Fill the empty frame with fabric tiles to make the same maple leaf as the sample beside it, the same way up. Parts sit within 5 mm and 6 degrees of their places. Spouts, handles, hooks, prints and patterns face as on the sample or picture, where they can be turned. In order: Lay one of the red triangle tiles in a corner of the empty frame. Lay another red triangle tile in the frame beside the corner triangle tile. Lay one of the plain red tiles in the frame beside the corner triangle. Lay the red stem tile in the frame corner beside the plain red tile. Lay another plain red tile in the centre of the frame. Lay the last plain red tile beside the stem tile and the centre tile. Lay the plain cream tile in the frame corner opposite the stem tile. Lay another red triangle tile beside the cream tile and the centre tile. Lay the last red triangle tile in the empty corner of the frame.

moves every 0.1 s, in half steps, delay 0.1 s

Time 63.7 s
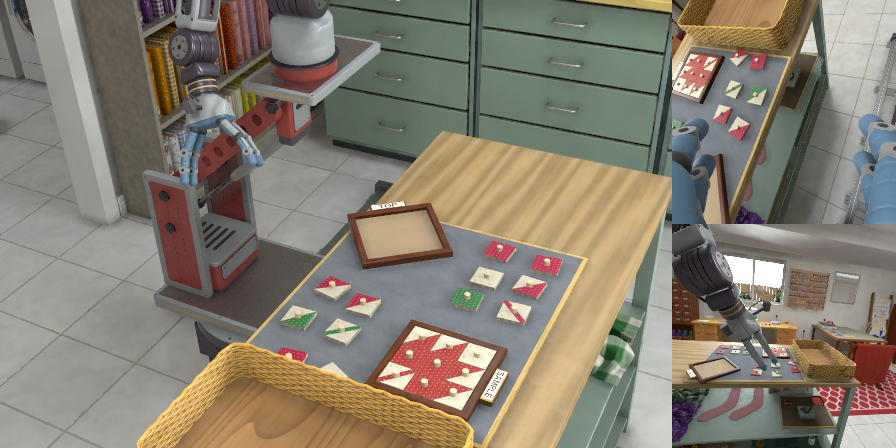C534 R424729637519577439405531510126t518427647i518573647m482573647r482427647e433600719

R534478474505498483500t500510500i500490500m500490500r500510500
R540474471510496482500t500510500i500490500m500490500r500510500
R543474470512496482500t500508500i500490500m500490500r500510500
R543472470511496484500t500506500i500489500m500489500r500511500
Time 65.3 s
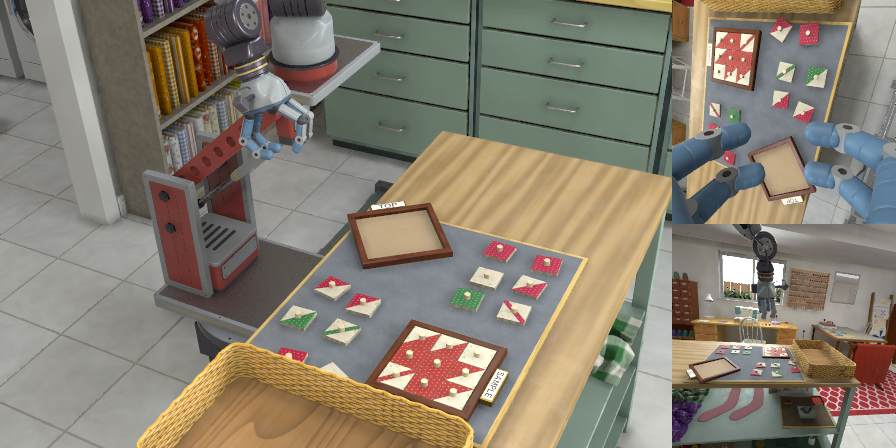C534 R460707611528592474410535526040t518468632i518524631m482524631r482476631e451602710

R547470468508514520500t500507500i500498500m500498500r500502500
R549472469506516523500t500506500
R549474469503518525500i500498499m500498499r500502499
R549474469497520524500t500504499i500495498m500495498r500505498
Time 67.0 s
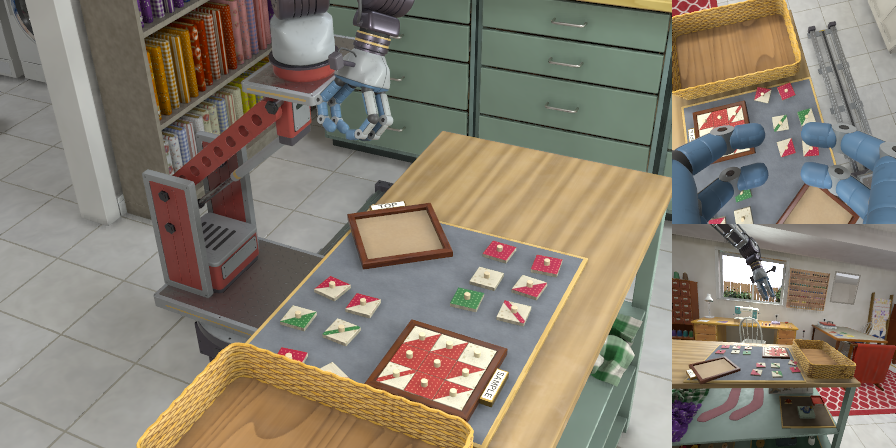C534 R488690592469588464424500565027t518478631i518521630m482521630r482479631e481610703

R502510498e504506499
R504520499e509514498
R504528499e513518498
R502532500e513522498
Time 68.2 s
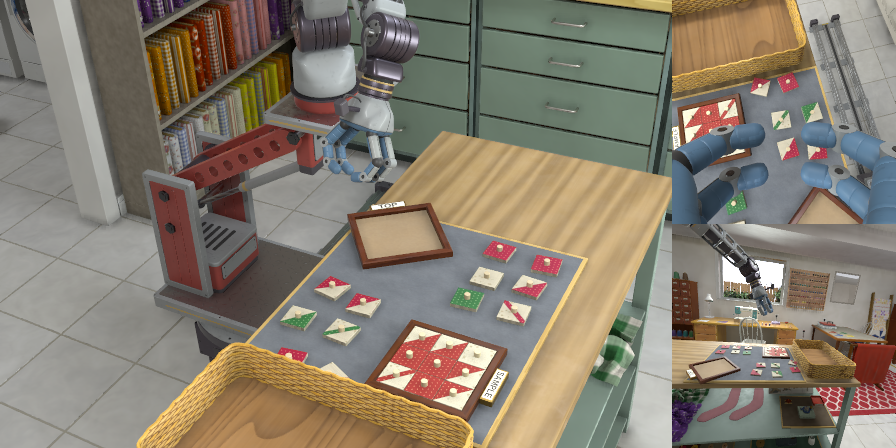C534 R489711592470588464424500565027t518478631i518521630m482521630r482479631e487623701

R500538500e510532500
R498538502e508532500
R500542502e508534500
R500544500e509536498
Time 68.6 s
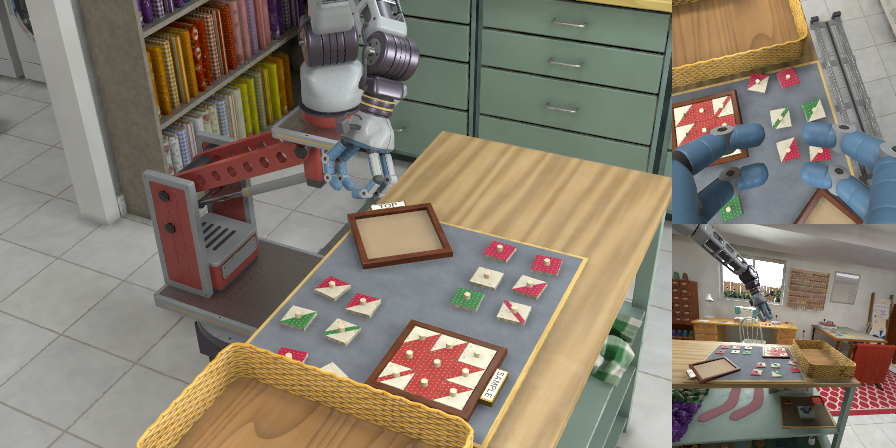C534 R489720592469588464424500565027t518478631i518521630m482521630r482479631e489630701

R500544500e508536500
R498540502e508536500
R500542502e506536499
R498542500e506536499
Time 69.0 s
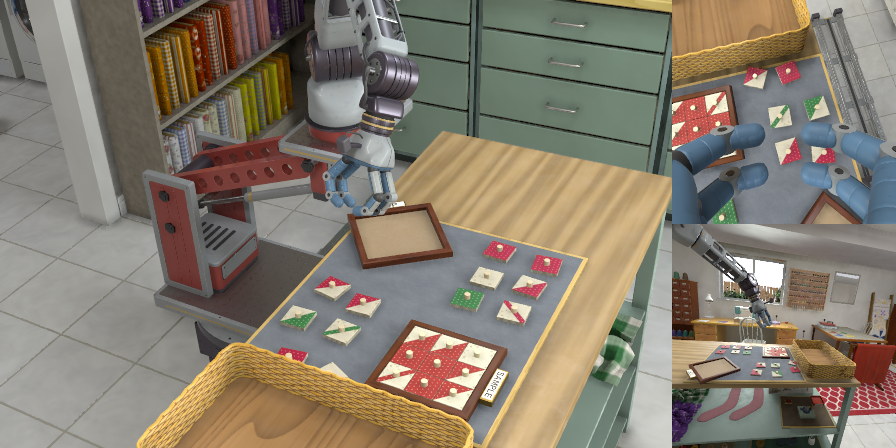C534 R489729592470588464424500565027t518478631i518521630m482521630r482479631e491638701

R498540500e506536499
R500542500e506536499
R500542500e506536499
R500540500e506536499
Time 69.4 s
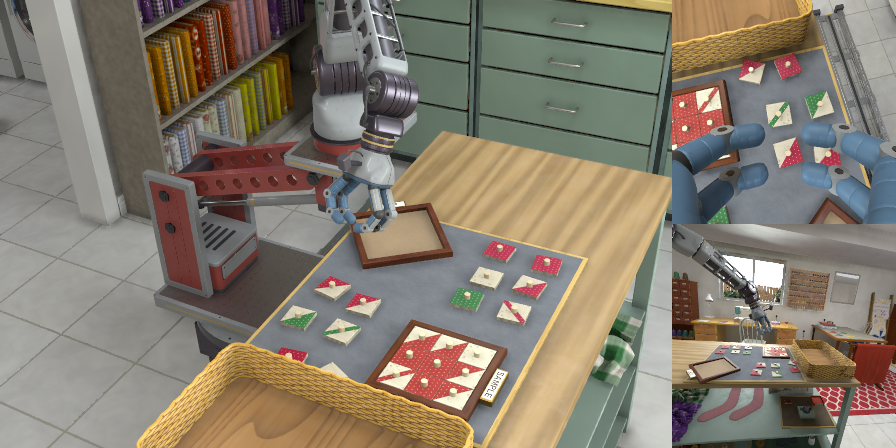C534 R489738592469588464424500565027t518478631i518521630m482521630r482479631e492645701

R500538502e504536501
R500542502e504538501
R498544502e504540499
R498544500e504540499
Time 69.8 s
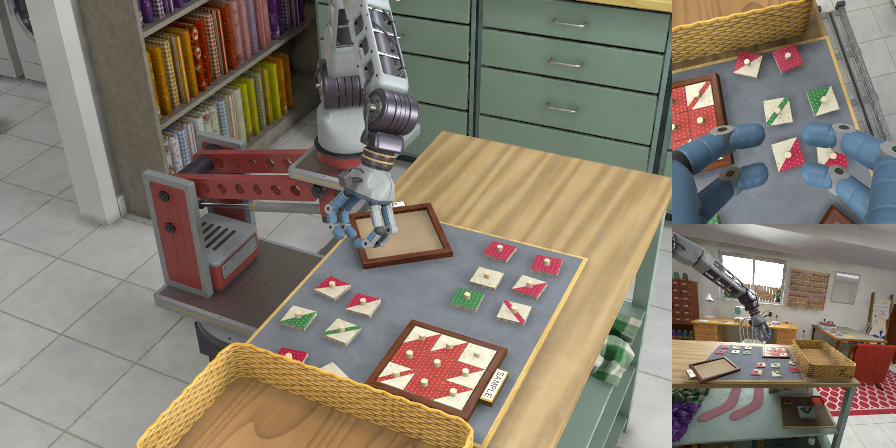C534 R489747592469588464424500565027t518478631i518521630m482521630r482479631e494653701

R498540500e502538498
R500540500e502538500
R500542502e502540500
R500544500e502542500
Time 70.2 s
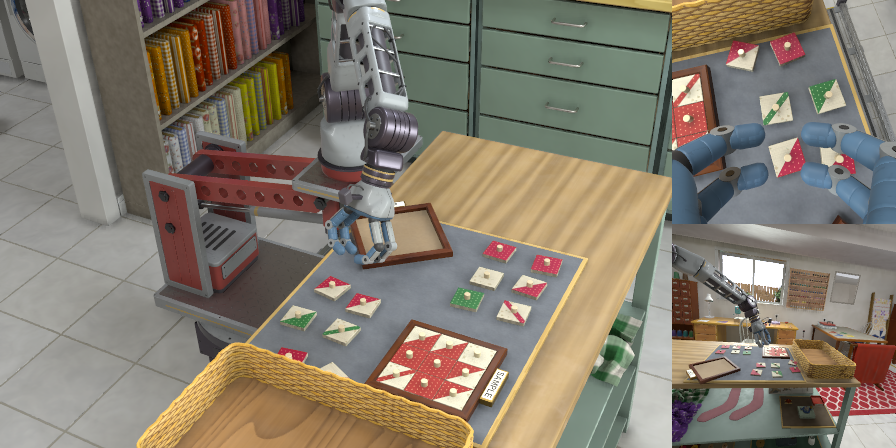C534 R488756592469588464424500565027t518478631i518521630m482521630r482479631e494662701

R500542500e502542500
R500542500e502542500
R500544502e502542500
R500540500e500542500
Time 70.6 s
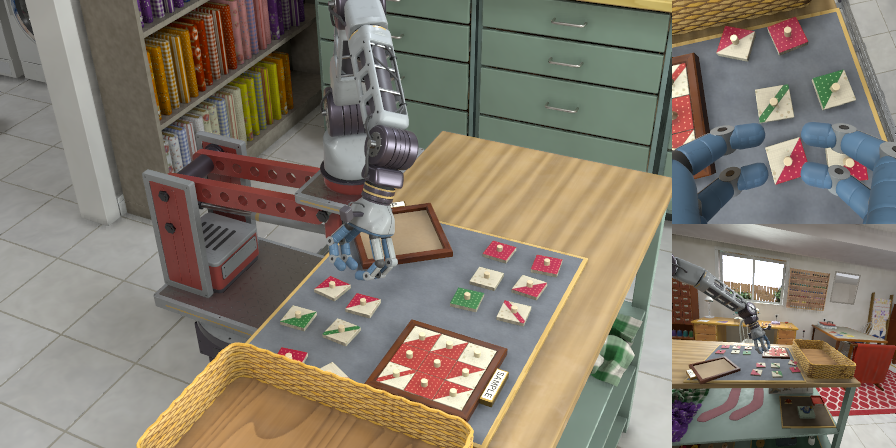C534 R488765592469588464424500565027t518478631i518521630m482521630r482479631e495671701

R500534500e500540502
R500526500e499536504
R500520500e500524502
R500512500e500512500
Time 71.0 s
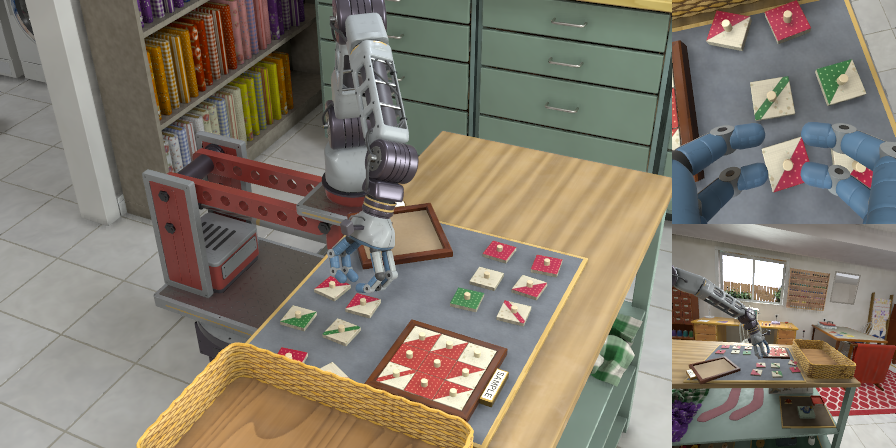C534 R488772592469588464424500565027t518478631i518521630m482521630r482479631e495679701

hold
hold
hold
R499526504t500504500i500498500m500498500r500503500
R498548508t500506500i500495500m500495500r500505500
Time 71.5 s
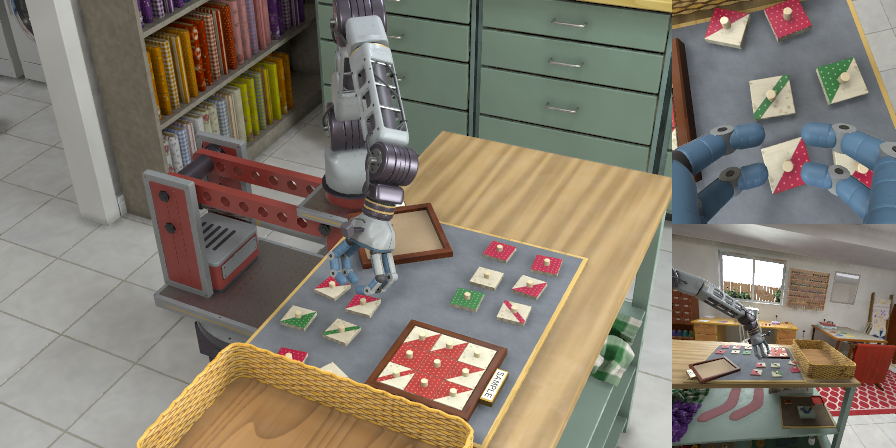C534 R488773592469588464424500565027t518478631i518521630m482521630r482479631e495680701

R499552506r500505500
R500538502i500495500m500495500r500505500
R500526502t500502500i500495500m500495500r500505500
R500514500t500502500i500495500m500495500r500505500
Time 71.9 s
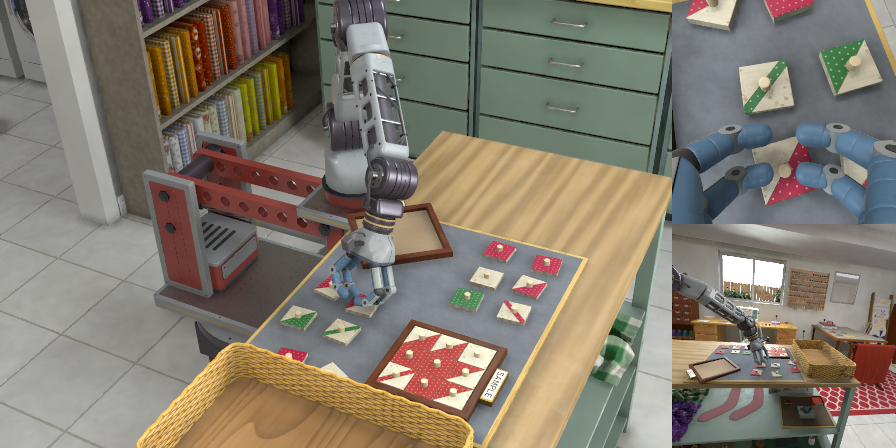C534 R488782593469588464424500565017t518484631i518517630m482517630r482484631e495682699

Rt500503500i500495500m500495500r500505500
Rt500504500i500495500m500495500r500505500
Rt500504500i500495500m500501500r500500499
Rt500504500i500495501m500501500r500500499
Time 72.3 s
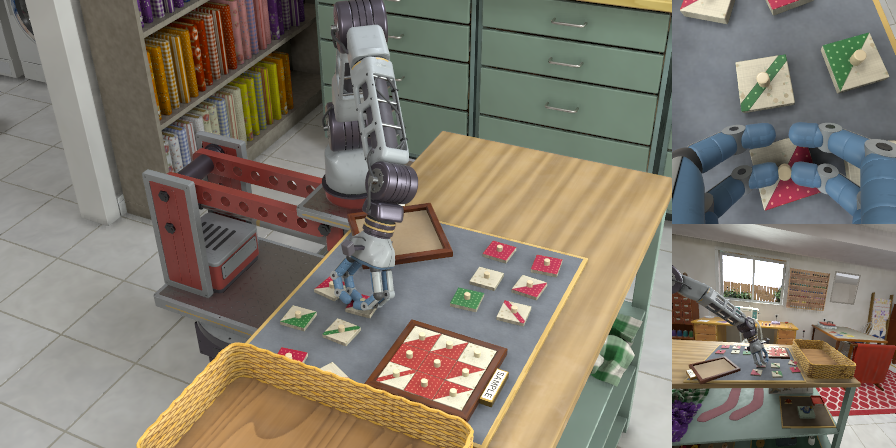C534 R488784594469588464424500565008t518487631i518511630m482513631r482488631e495682698

Rt500504499i500495500
Rt500504500i500496500
Rt500504500
Rt500504500
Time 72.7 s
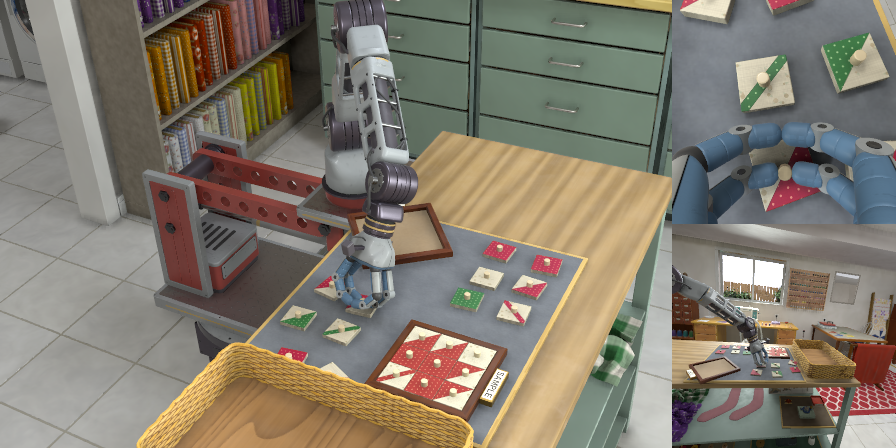C534 R488784594469588464424500565000t518492631i518506631m482514631r482487630e495683698

Rt500500499i500497498m500497499r500502499
R500492500t500500498i500496497m500496498r500503498
R500482502t500501498i500495497m500495498r500504498
R500468502500498500500r500504499
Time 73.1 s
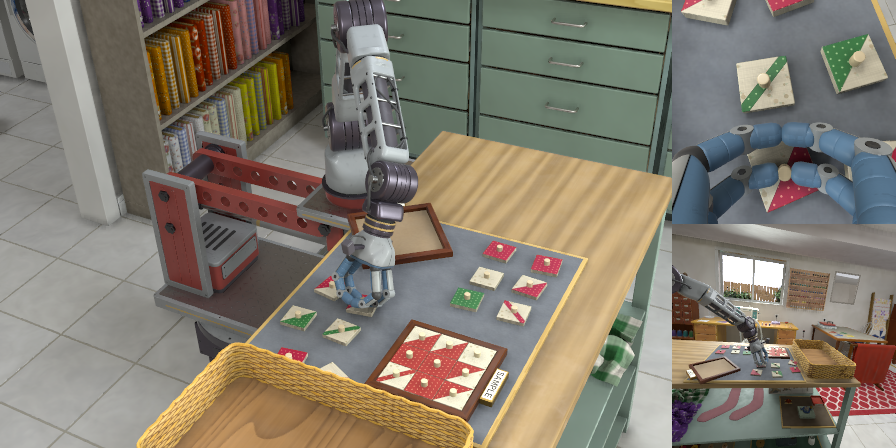C534 R488783594469588464424500565000t518492630i518505630m482513630r482488630e495682698

R503460505500496500500
R508458514500488500500
R514466525500478500500
R517480536500468500500
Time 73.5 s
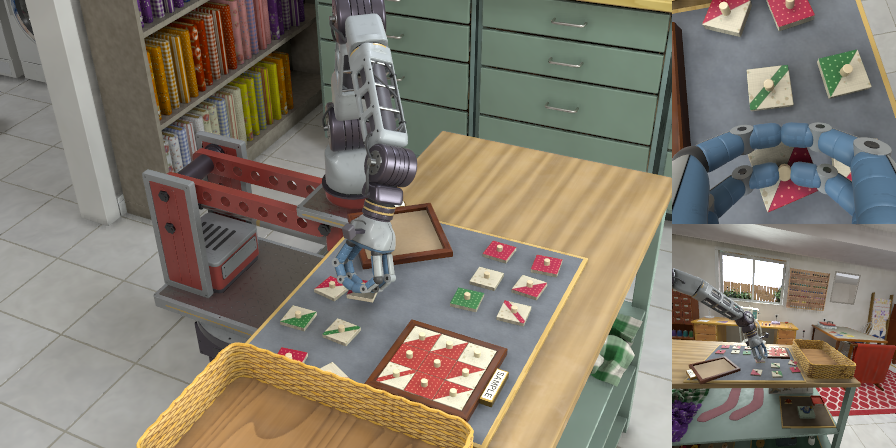C534 R489775596472588462420500560000t518492630i518505630m482512630r482488630e495679703

R522492543502464500500
R524498545502462498500
R526502544500460498500
R524500545500460500500
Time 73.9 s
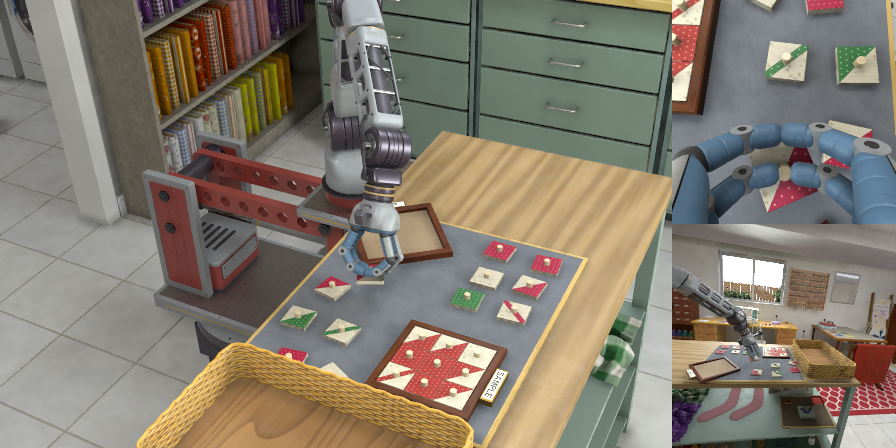C534 R494773604483588456407500537000t518492630i518505630m482512630r482488631e493674714

R523500547500460500500
R524500545500462498500t500501499
R524502545502462498500
R525502548502460500500i500497499
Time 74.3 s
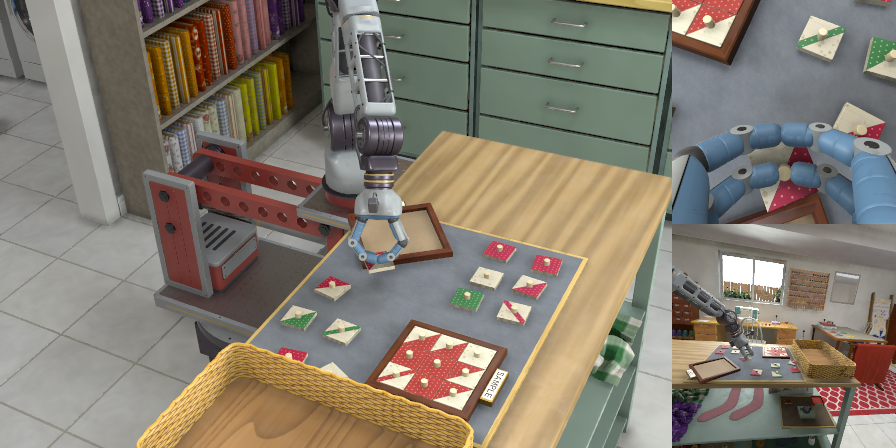C534 R500773614496588453400500509000t518492630i518505630m482512630r482488631e492670724

R525500548500460500500
R525500548500460498500
R523500547500460498500
R523500547500460500500
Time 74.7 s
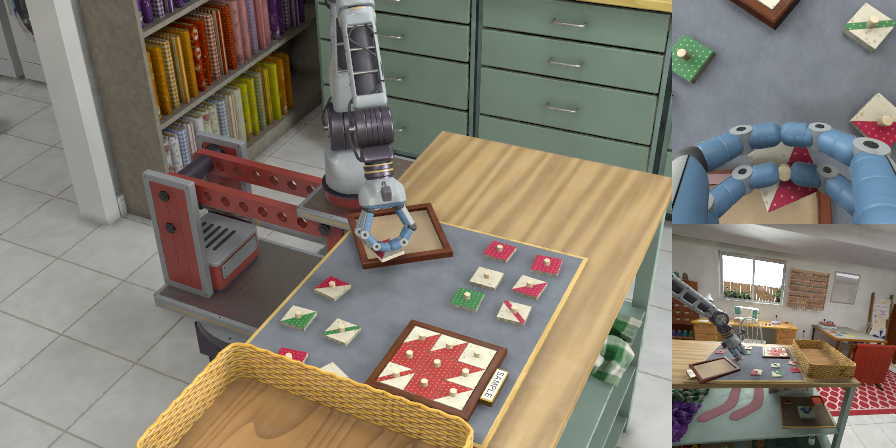C534 R505773624510588454402500480000t518492630i518505631m482512630r482488631e490668732

R525500548502460500500i500498498
R525500550502460500500
R525500550500460500500
R525500550500460498500
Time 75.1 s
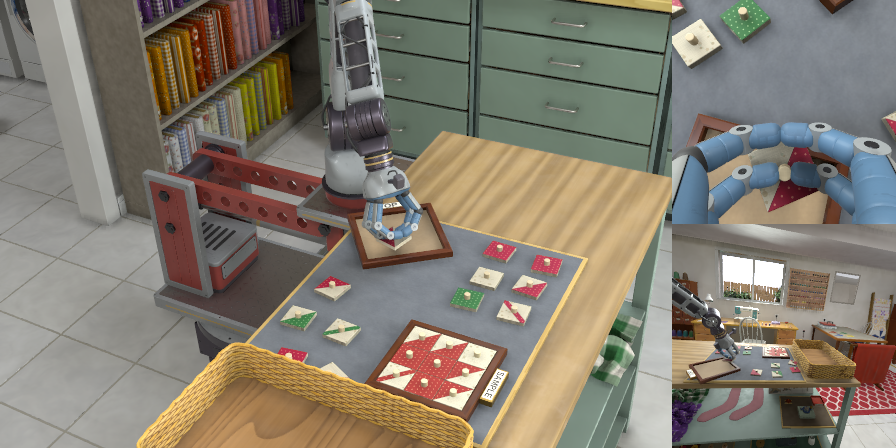C534 R511773635522588459412500452000t518492630i518505630m482512630r482488631e489666739

R523500549500460498500
R523500551502460500500
R523500551502460500500
R523500551500460500500
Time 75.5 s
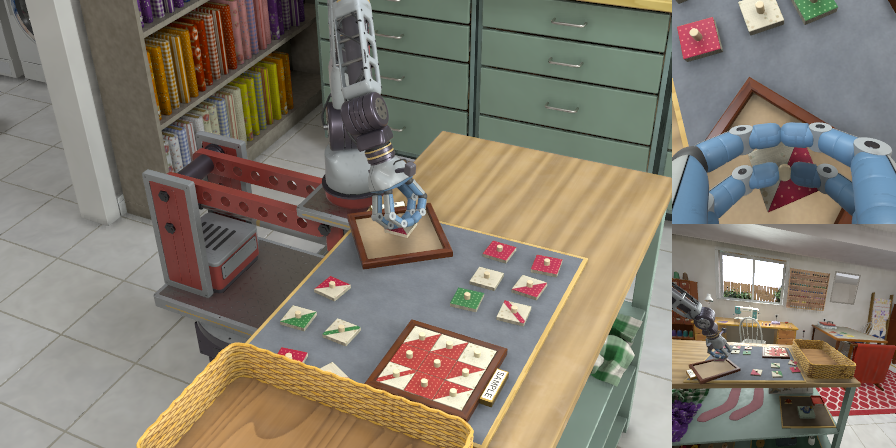C534 R516773646533588467429500429000t518492630i518505630m482512630r482488631e488665745

R521500551500460500500
R523500551500462500500
R523502549502462498500
R521504551502460498500
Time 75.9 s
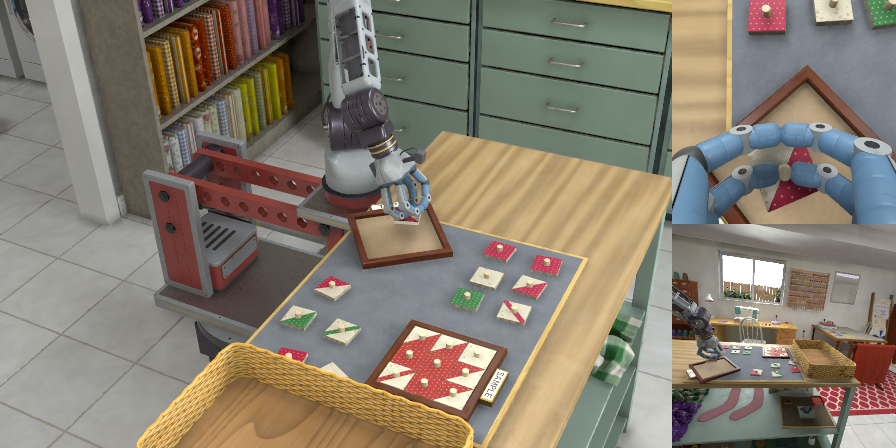C534 R522773657541588477452499412000t518492630i518505630m482512630r482488631e488665750

R519508550500460500500
R519512549500464500500
R518516542502470500500
R511516529502478498500
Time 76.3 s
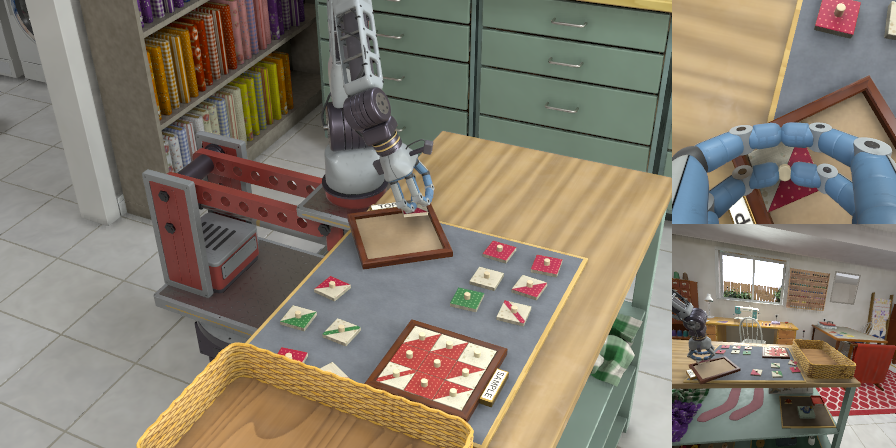C534 R526775668545588490478500402000t518492630i518505630m482512630r482488631e488665752

R505512515500488500500
R503506507500496500500
R502502502500498500500t500501499
hold
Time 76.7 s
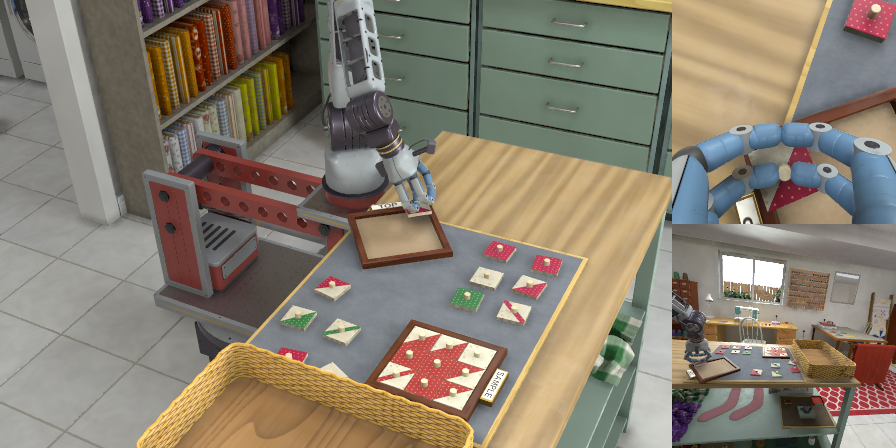C534 R527777671546588493486500401000t518492630i518505630m482512630r482488631e488665751

hold
R497506493500506500500
R496510489500510500500
R497512493
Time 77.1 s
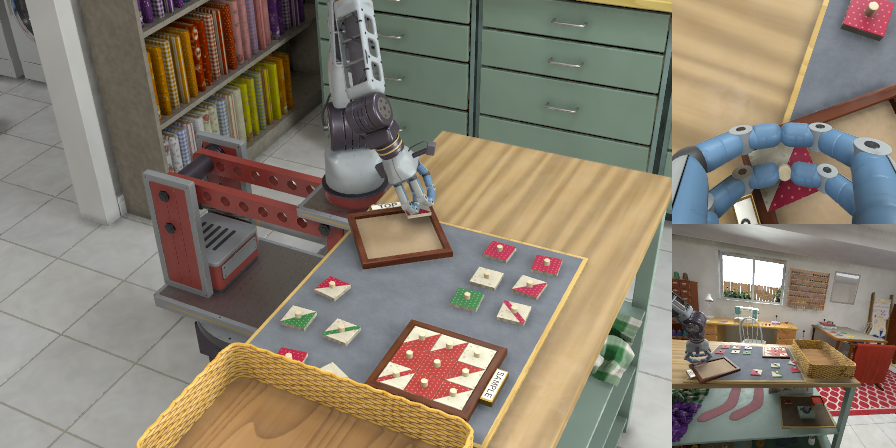C534 R527778670546588492484500401000t518492630i518505630m482512630r482488631e488665750

R500512498
R500512500
R500512500
R502510502
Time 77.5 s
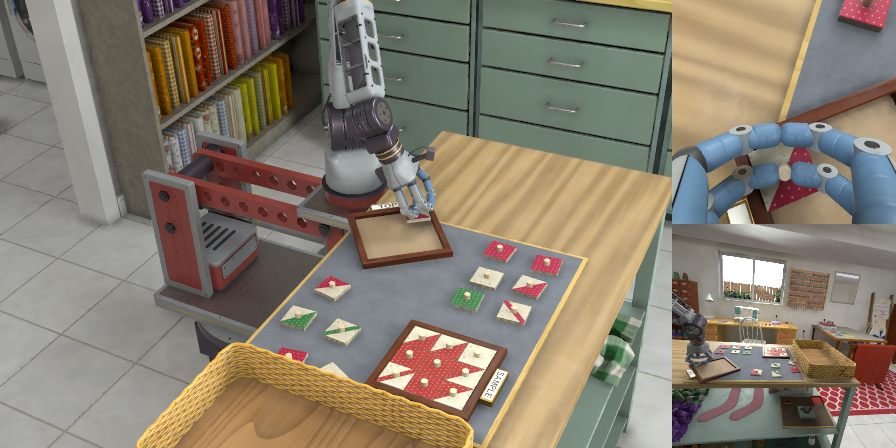C534 R527780670546588492482500402000t518492630i518505630m482512630r482488631e488665748

R504508503
R502506502
R500506500
R500504500
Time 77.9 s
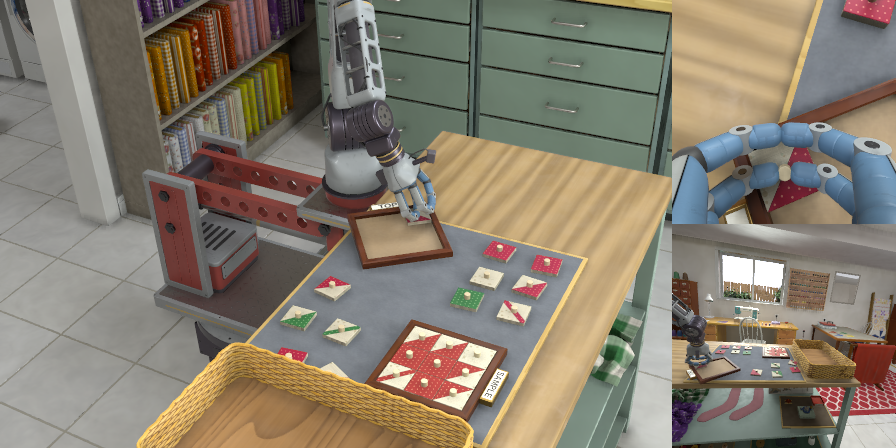C534 R527782670546588492482500402000t518492630i518505630m482512630r482488631e488665747

hold
hold
Rt500500499i500500499m500498499r500502499
R500498500t500494500i500507500m500502499r500497499
R500496500t500488501i500515501m500507500r500492500
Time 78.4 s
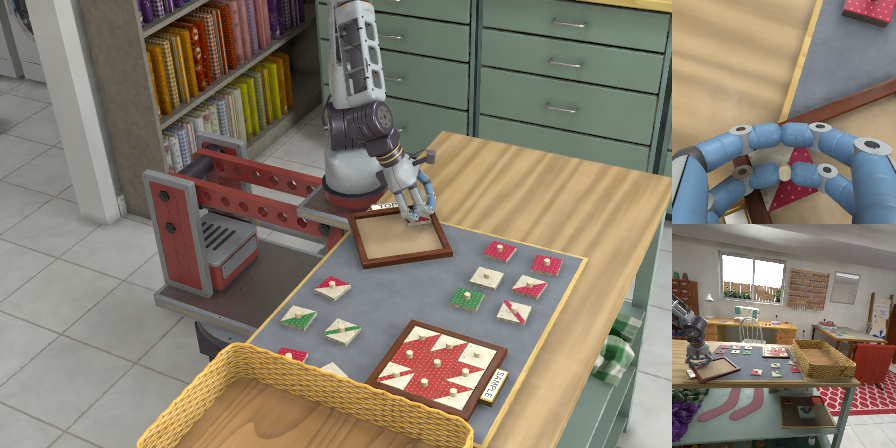C534 R527782670546588492482500402000t518492630i518505630m482512630r482488630e488665747

R500496500t500487502i500517501m500509500r500491500
R500492500t500491501i500512501r500492501
R502486500
R505478493t500499499r500498500
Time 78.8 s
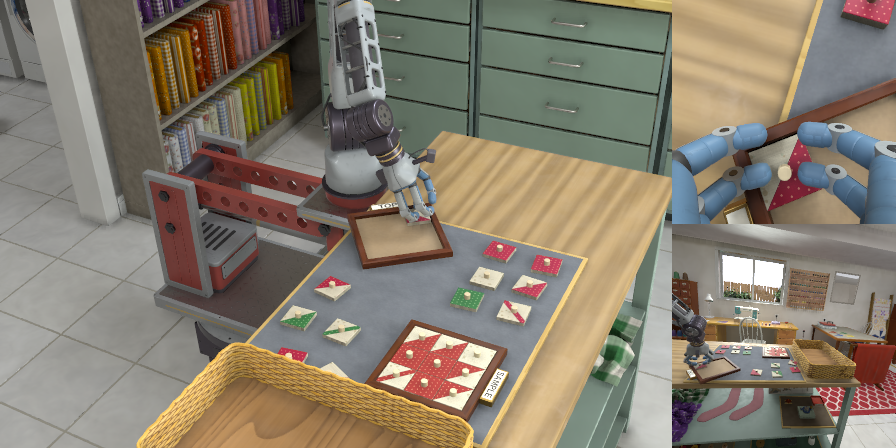C534 R527781670546588492482500402026t518479631i518520631m482520630r482480631e488665748

R513474484500498500500t500501500
R532478461500496500500t500501500
R548486442500492500500
R561494426500490500500
